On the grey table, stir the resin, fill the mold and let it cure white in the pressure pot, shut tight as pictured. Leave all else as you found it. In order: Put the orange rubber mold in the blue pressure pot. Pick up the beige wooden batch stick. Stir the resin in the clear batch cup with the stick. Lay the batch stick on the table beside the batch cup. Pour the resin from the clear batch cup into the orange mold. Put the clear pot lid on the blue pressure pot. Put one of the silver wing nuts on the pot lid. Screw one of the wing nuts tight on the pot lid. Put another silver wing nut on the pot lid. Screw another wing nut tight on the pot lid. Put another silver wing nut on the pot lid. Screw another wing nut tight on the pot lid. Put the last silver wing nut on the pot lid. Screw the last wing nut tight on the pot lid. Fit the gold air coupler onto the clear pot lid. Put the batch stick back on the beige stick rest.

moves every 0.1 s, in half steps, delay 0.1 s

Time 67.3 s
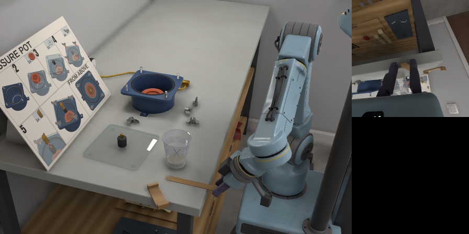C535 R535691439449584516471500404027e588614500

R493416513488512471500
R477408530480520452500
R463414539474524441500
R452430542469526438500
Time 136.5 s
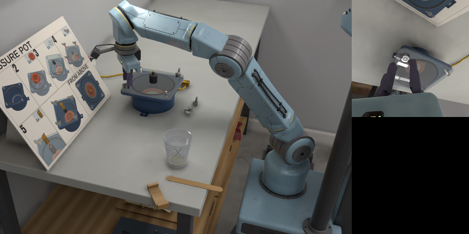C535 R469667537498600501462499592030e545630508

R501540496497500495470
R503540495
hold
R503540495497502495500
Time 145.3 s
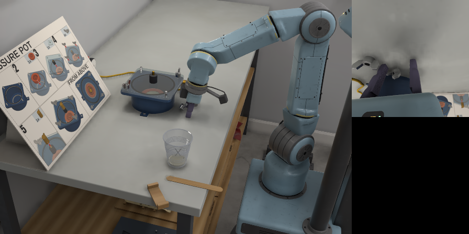C535 R519691525483598500501500400050e604610526

hold
R500500500500500500496
hold
hold
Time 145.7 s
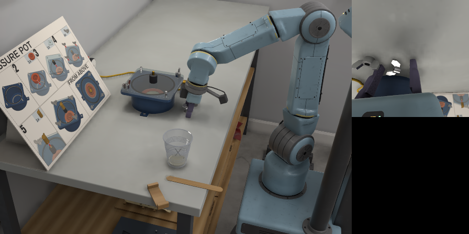C535 R519691525483598500501500400058e604610526

hold
R500482500500500500484
R500462500500502500500
R502456502498516498500
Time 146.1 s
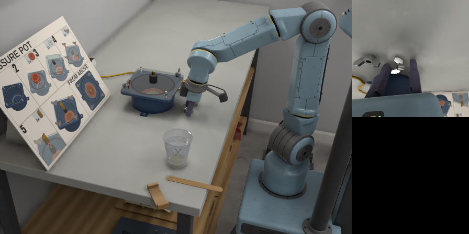C535 R519690525483598500501500400043e604610526

R503462505495534493500
R502478511494552489500
R501492513491566484500
R501500513491572484500
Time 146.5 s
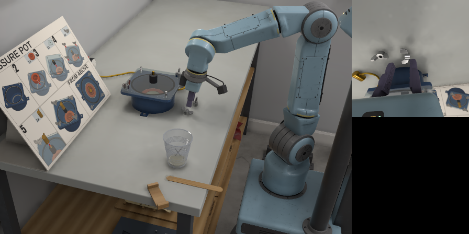C535 R520682526487599501477498403034e605610526

R503502513491572484500
R503502513489572483500
R501502515489570485517
R501500515486572489500
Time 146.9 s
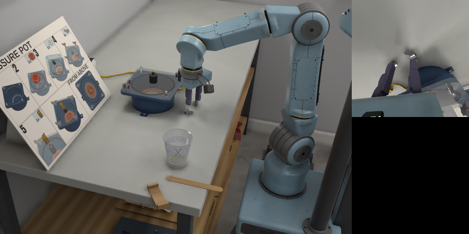C535 R520682529501600497425499434034e599610523

R501500515485572493500
R500500516483570494500
R498500516482572496500
R497500516482572500500
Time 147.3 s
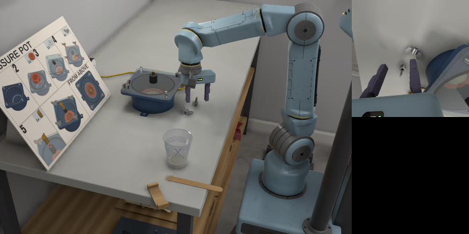C535 R520682532502599484401499483051e596610523

R497500516481572502500
R495500515483570504500
R495498515484572509500
R495498515483572511500
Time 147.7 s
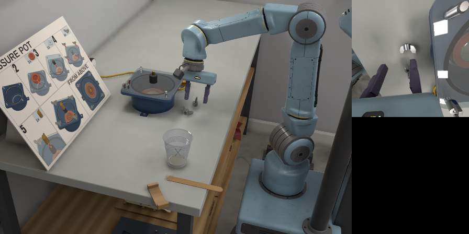C535 R519682535491596474405499531051e598610525

R494498517485570511500
R495500515488560510500
R497498512490546506500
R499500506493526503500e517500508
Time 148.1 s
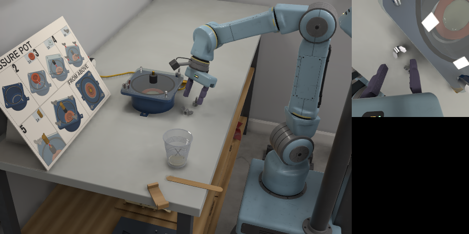C535 R518682539469591474435499576051e606610526

R500500502
hold
hold
R495500495502484500500
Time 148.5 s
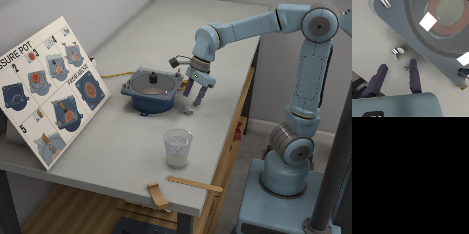C535 R518682539466591475441501581051e608610527

R492502488502468500500
R489504483500462500500
R489502485500464500500
R492502490500476500500
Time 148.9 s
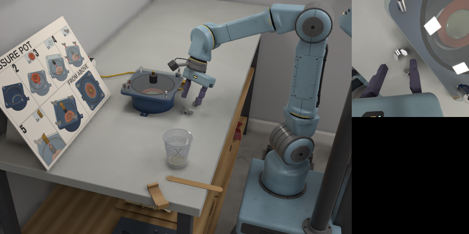C535 R516682537472591469425500566051e604610527

hold
hold
hold
R497514497
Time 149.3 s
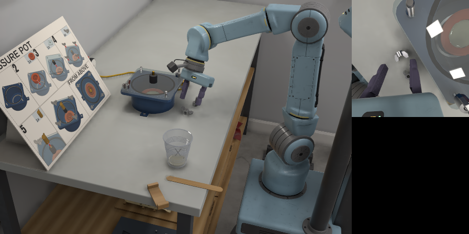C535 R515682536474591467420500560051e601610526

R495528495
R493536492
R495532493
R495526495
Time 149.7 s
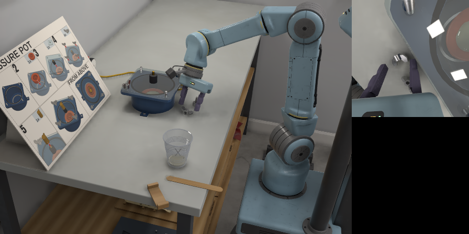C535 R514687535475591467420500560051e598610525

R497522495500500498483
hold
R497520495
hold
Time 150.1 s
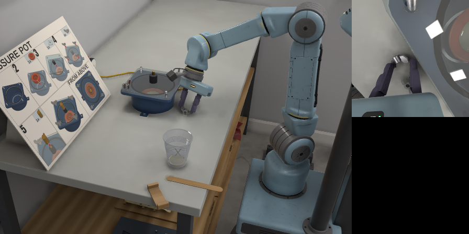C535 R514689535472591468421497561035e598610525

hold
hold
R495516497497500493516
hold
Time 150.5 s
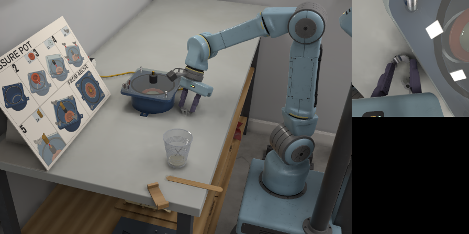C535 R514689535472590468421497561035e598610525

hold
hold
R497512497
R498506500
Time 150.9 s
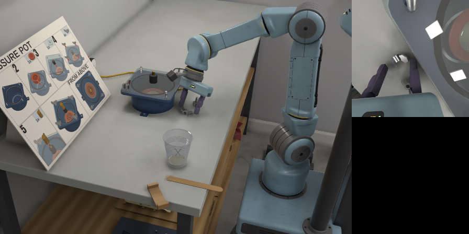C535 R514689535472590468421497561051e598610525

R500494502
R503476505
R505466507
R505468507
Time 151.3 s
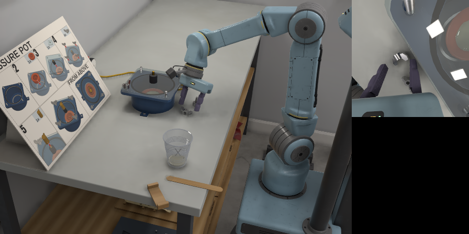C535 R514687535474591467421499561051e599610525

R503480505
hold
hold
hold
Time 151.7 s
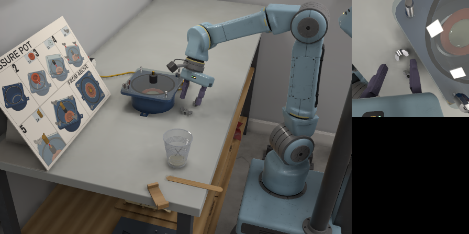C535 R515682536475591467421500561051e601610526

hold
R503500503500514502500
R508498508500532502500
R515496514498550502500
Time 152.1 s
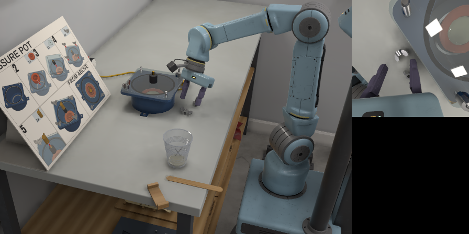C535 R515682536473591468423500564051e602610526

R519498516498562502500
R524496520499566504500
R530496523499568504500
R532496523497568503500
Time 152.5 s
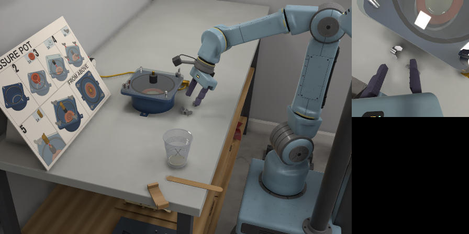C535 R520682541459590484463500593051e614610527

R532496523499570504500e549508480
R530496523500568502500e539506474
R526496520500562502500
R521498517500548502500
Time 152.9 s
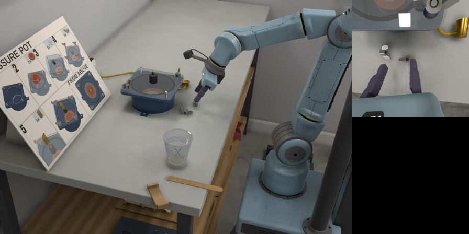C535 R527681546455589506513500599051e625612523

R512500509500528502500
hold
hold
R498502500
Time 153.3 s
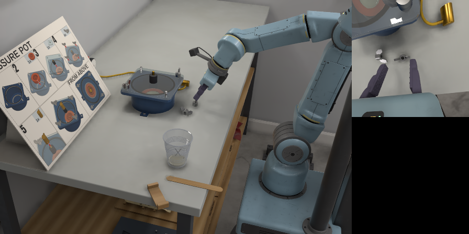C535 R529681547455588514530500595051e627612519

R496514501
R493526503e477496491
R491534504e470494487
R489536504e469496491
